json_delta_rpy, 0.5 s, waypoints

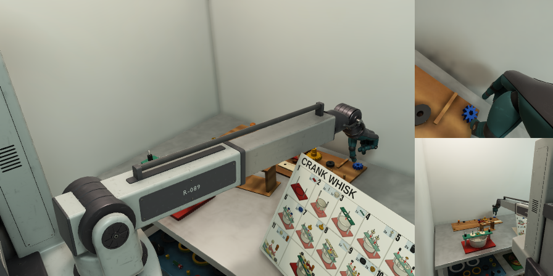R 961 96 921, 2 0 -100, 99 17 2, 24, tips 15 18 122, 15 78 123, 6 36 87, -9 31 79, -18 32 70. Base. Camera -62 -720 1701, 42 78 -47, 84 -52 -11

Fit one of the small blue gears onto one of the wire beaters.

{"arm": {"position": {"x": -0.4, "y": 0.2, "z": -37.6}, "thumb": {"thumb_x": 0.1, "thumb_y": 0.0, "thumb_z": 0.0}, "index": {"index_x": 0.1, "index_y": 0.3, "index_z": -0.3}, "middle": {"middle_x": -0.1, "middle_y": 0.2, "middle_z": 0.0}, "ring": {"ring_x": -0.4, "ring_y": 0.0, "ring_z": -0.6}, "little": {"little_x": 0.5, "little_y": -0.5, "little_z": 0.8}}, "base": {"forward": -0.1, "left": 0.0, "turn_left": 0.0}}
